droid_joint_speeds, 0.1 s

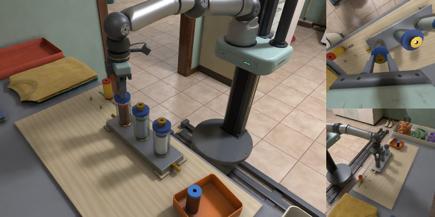R joints 4 71 25 24 -24 85 -152, 780 8 188, 3 0 -100, 38 92 1, 35. Torso joints 579. Base. Camera 1173 619 688, -54 -56 -63, -73 69 1

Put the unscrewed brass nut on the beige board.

[-0.04, -0.01, -0.21, 0.01, 0.20, -0.03, 1.99, 0.68, 0.000, 0.000, 0.000, 0.00]
